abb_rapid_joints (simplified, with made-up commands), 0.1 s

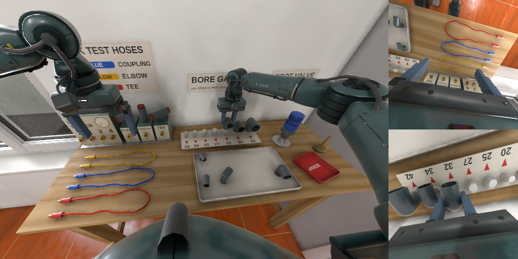R joints 95 30 -102 65 -82 83 -147, 587 -221 97, 0 0 -100, 0 100 0, 35. L joints 110 49 -88 113 -71 100 -114, 392 187 247, 0 0 -100, 0 100 0, 110. Torso joints 344. Base. Camera 113 -9 480, 75 -8 -66, -11 -99 0
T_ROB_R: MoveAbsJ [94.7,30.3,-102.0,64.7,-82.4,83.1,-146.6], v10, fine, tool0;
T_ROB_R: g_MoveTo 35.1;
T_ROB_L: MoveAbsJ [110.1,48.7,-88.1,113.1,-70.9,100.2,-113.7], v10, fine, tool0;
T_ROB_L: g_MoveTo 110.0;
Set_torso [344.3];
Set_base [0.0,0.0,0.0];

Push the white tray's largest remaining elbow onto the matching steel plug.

T_ROB_R: MoveAbsJ [94.3,30.2,-102.0,64.6,-82.5,82.7,-146.6], v20, fine, tool0;
T_ROB_R: g_MoveTo 22.1;
Set_base [0.0,-0.1,0.0];
